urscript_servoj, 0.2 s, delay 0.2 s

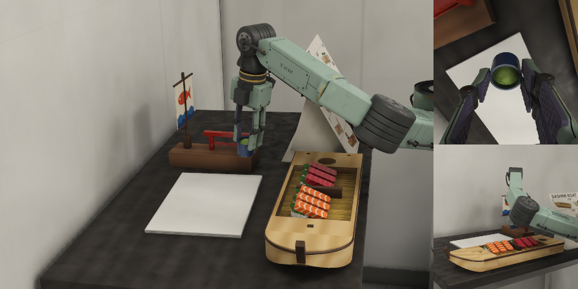R joints -72 106 65 102 69 100 79, 681 117 123, 14 -8 -99, -89 43 -16, 41. Torso joints 601. Base. Camera 377 1584 652, 23 -91 -34, -97 -23 -5
servoj([-1.2583, 1.8526, 1.1394, 1.7881, 1.2076, 1.7517, 1.3747])
rq_move(169)
set_torso([0.601])
set_base([0.000, 0.000, 0.0000])

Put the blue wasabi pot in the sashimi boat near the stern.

servoj([-1.4640, 1.9576, 0.9864, 2.1298, 1.0271, 1.7856, 0.9080])
rq_move(174)
